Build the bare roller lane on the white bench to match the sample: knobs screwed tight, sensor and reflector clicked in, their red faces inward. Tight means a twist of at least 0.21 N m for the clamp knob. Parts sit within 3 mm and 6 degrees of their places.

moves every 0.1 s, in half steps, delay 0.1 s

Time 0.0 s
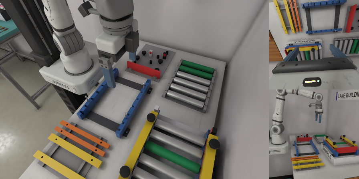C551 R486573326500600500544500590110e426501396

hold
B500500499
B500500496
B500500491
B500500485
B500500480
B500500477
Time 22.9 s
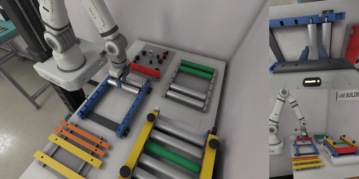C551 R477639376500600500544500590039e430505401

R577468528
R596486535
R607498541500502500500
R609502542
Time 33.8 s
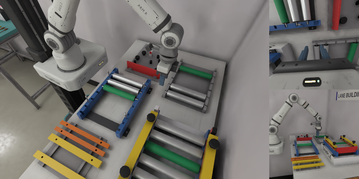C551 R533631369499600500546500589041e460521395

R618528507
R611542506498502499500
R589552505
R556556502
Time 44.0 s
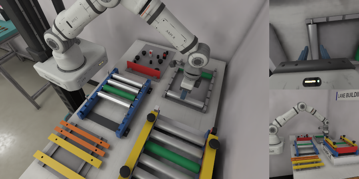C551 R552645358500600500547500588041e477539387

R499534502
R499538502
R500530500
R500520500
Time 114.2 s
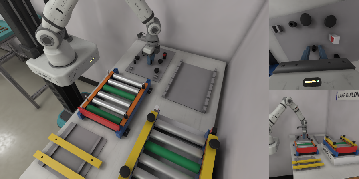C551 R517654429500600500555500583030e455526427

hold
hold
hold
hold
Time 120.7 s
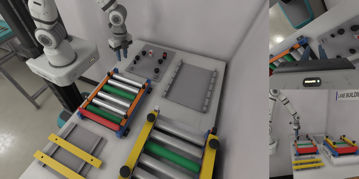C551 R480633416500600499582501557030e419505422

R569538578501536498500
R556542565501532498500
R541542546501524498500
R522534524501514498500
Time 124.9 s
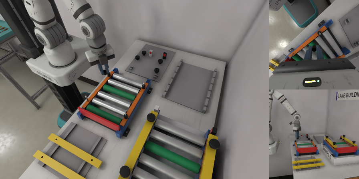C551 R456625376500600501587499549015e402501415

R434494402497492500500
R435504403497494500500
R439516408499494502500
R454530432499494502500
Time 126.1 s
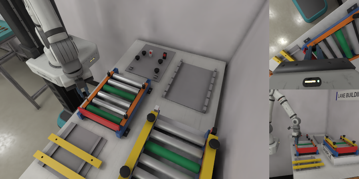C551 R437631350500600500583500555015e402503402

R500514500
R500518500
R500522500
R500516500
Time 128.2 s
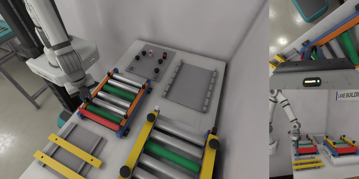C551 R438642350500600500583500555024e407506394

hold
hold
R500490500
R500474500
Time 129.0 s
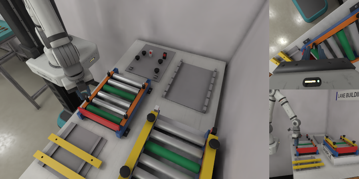C551 R438631349500600499583500556026e403503401

R489472432502480501500
R485496404500474500500
R483516387500472500500
R484526382500470500500
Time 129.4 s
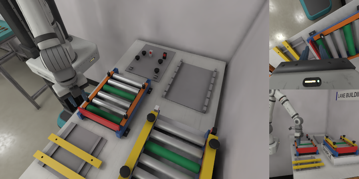C551 R435628335500600500574500567036e403505396

R484532382500470500500
R483534384498470499500
R482542388497470500500
R484554395497470500500
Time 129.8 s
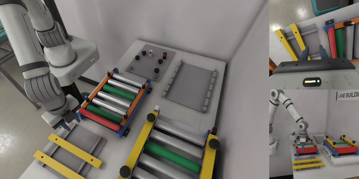C551 R432634312501600501559499581036e406513378

R489562419499474502500
R493560450500482500500
R497544478498488499500
R499522492
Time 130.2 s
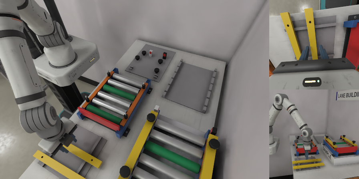C551 R430647297500600501545499589036e408525361

hold
hold
hold
R499510502
R499520502
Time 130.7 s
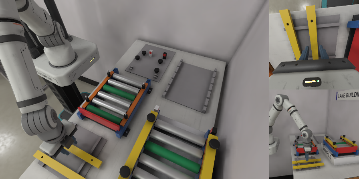C551 R430648297500600500544500590036e408525361

R500528500
R500524500
R500516500
hold
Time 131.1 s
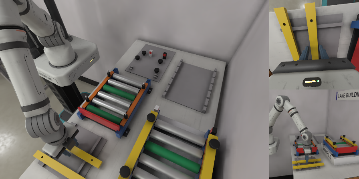C551 R430653297500600500544500590036e409527359

hold
R500498500500500500464
hold
R500500500
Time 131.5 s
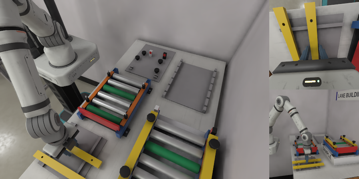C551 R430653297500600500544500590026e409527359

hold
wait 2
R500482500
R502460501500498500500
R502436507500486500500
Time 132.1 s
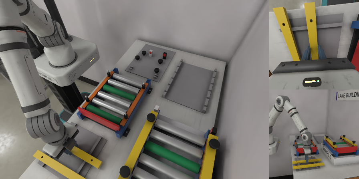C551 R430651297500600500544500590025e408526360

R504422515500472500500
R507424528500462500500
R510432540500460500500
R512448554500460500500
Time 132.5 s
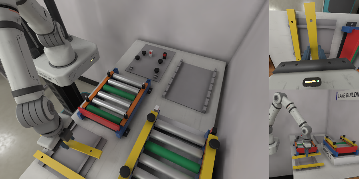C551 R431638300500600500529500596025e407520367

R514462564502460501500
R517476570502460501500
R518484572500460500500
R517490570500462500500
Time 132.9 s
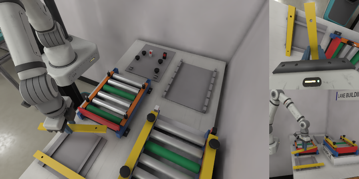C551 R434630314500600500498500600025e406511381

R517490570501462498500
R517492570501460498500
R518492572500460500500
R517492573500460500500
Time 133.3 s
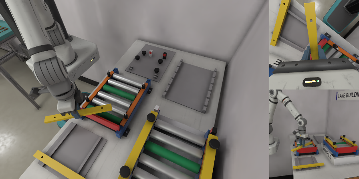C551 R437628326500600500475500597025e405508388

R518492572502462501500
R516492572503462500500
R516492572501460498500
R516492572501460498500
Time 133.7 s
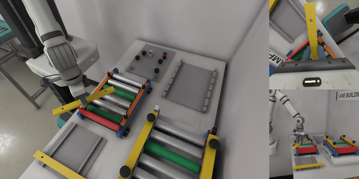C551 R440627341500600500449500586025e404504398

R518492572500460500500
R520494570500462500500
R517498570500462500500
R515506569503462500500
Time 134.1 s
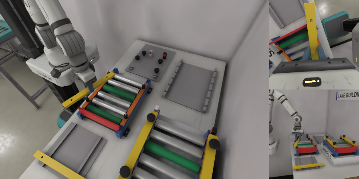C551 R444625357500600499426500567025e401502409

R514514564503462500500
R512522547500470500500
R507526530500478500500
R502520514501488498500
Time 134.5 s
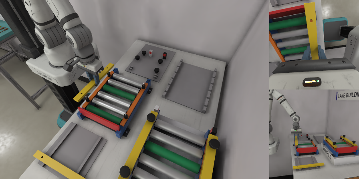C551 R447629368500600499412500547025e402501411

hold
R500500500500500500500
hold
hold
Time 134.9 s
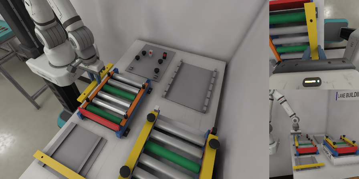C551 R447631369500600500410500544025e402502410

hold
hold
R500500500
R500504500
R498508499
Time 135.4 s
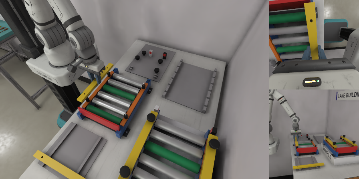C551 R447631369500600500410500544025e403502410

R500512500
R500518500
R500522500
R500518500
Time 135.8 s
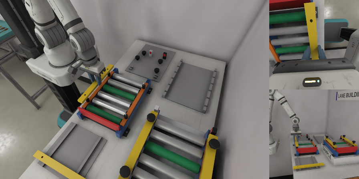C551 R447634369500600500410500544025e405502408

hold
hold
hold
hold
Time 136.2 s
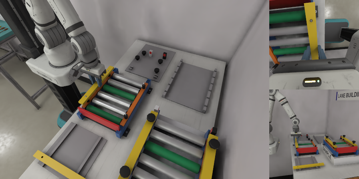C551 R447636369500600500410500544025e406503407

R500504500
R500510500
hold
R500504500
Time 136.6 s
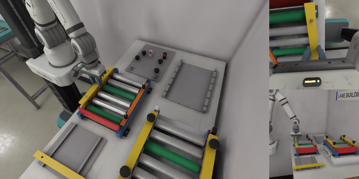C551 R447637369500600500410500544025e407503406

hold
hold
R498502499500500500511
hold
hold
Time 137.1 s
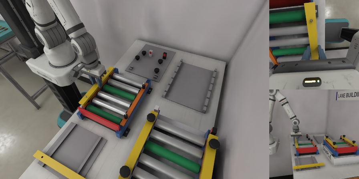C551 R447637369500600500410500544028e407503406

hold
R502490501
R502476501
R497456490500506500500
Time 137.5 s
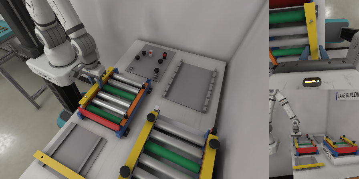C551 R447636369500600500410500544036e406503407

R491440476500520500500
R486444452500532500500
R481464433500538500500
R478490420500540500500
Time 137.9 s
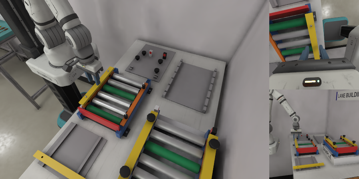C551 R445626363500600500418500557036e400501410

R477506415500540500500
R477514415499540502500
R477516415499540502500
R476516416499538502500
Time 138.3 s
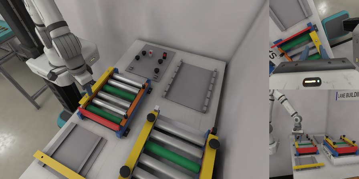C551 R441627346500600500437500578036e403504400

R476516416500538500500
R476516416500540500500
R477518415499540502500
R476518416499540502500
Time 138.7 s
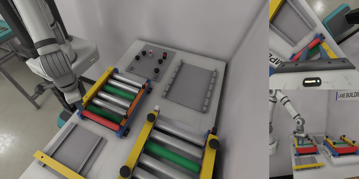C551 R436630329500600501460499592036e405508387

R476516416497538500500
R476516416498538499500
R477516415500538500500
R477516415499540502500
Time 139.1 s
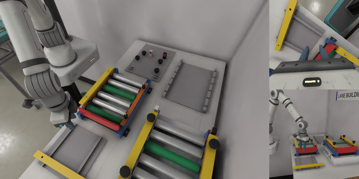C551 R431633312500600500486500599036e405514375

R477516415499540502500
R474518418497540500500
R474520418500540500500
R476528419500538500500
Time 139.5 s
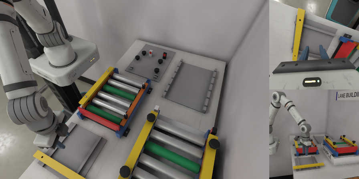C551 R426637295500600500514500599036e405522364

R478536423500538500500
R483544440497534500500
R489544462497526500500
R496534482499516502500
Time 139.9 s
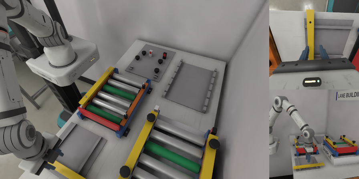C551 R422644281500600500538500592036e404531353

R498516493500508500500
R500504497
hold
hold
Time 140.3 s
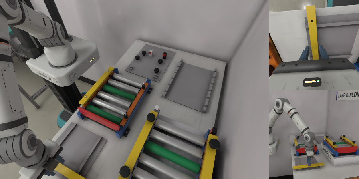C551 R422647280500600500543500590036e404533352

R502510501
R500518503
R499526502
R500524500
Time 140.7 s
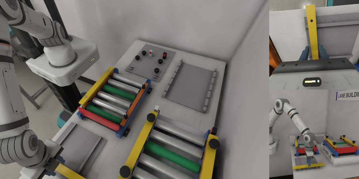C551 R422650280500600500543500590036e405534351

R500516500
R500506500
hold
R500500500500500500464
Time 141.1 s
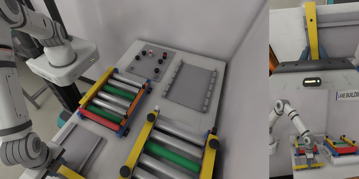C551 R422653280500600500543500590036e405535350

R500500500
hold
hold
hold
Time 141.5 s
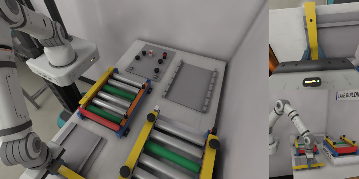C551 R422653280500600500543500590025e405535350

hold
R500482500
R502460501500498500500
R508428506498486499500
R515412516500472500500
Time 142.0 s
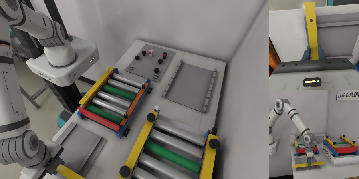C551 R422646280500600500540500592025e404532353

R533412530500464500500
R547428543500462500500
R560452556500460500500
R566470562500460500500
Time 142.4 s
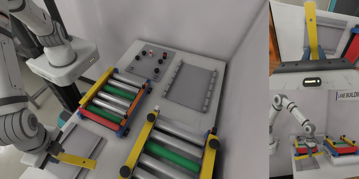C551 R431631288500600499515501599025e406523363

R569482565502460501500
R569488565500462500500
R569490565501462498500
R568492566501460498500
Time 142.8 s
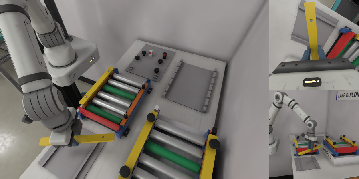C551 R443629300500600499491501600025e410519370

R570490566501460498500
R570492566500460500500
R570490566500462500500
R569490565500462500500
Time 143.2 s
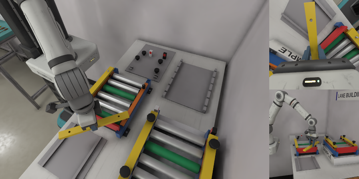C551 R459627315500600499461500592025e417515379

R569490565503460500500
R569490565501460498500
R569490565501462498500
R568492566500462500500
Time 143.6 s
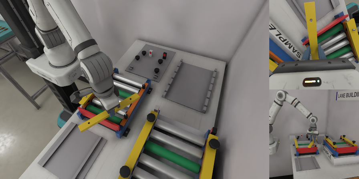C551 R473625328500600500437500578025e421514385

R570494566500460500500
R570496566500460500500
R567504564501462498500
R561516559501464498500
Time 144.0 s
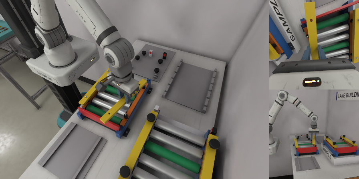C551 R487624341500600499419500558025e427514391

R544530541501470498500
R526536525500478500500
R510526510
R502510504500496500500
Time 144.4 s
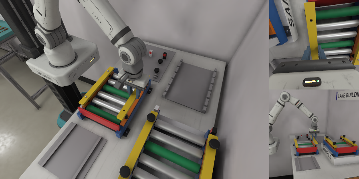C551 R493631347500600500410500544025e432517391

hold
hold
hold
R501500498
R501504498
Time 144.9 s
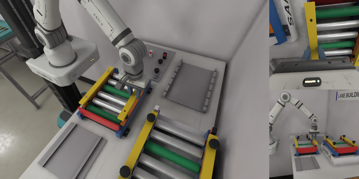C551 R493631347500600500410500544025e432517391

R500508500
R500514500
R499518502
R500522500
